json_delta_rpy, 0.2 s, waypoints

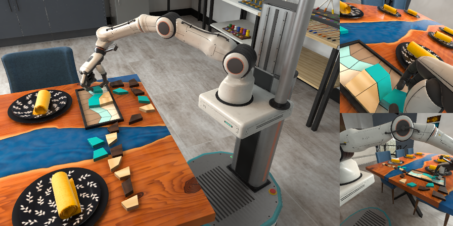R 524 -555 36, -3 25 -97, 99 12 0, 23, tips 24 36 155, 24 96 157, 9 64 90, -14 60 80, -31 60 72. Base. Camera 897 762 798, -44 -69 -57, -84 54 0

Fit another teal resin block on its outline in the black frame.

{"arm": {"position": {"x": 0.2, "y": 0.3, "z": -6.3}, "rotation": {"roll": -0.1, "pitch": 0.0, "yaw": 0.0}, "grip": 0.05, "thumb": {"thumb_x": 0.5, "thumb_y": 8.0, "thumb_z": -2.9}, "index": {"index_x": 1.0, "index_y": -8.0, "index_z": -3.0}, "middle": {"middle_x": 0.0, "middle_y": 0.1, "middle_z": 0.0}, "ring": {"ring_x": -0.2, "ring_y": 0.4, "ring_z": -0.1}, "little": {"little_x": 0.9, "little_y": -0.7, "little_z": 0.6}}, "base": {"forward": 0.0, "left": 0.1, "turn_left": 0.0}}
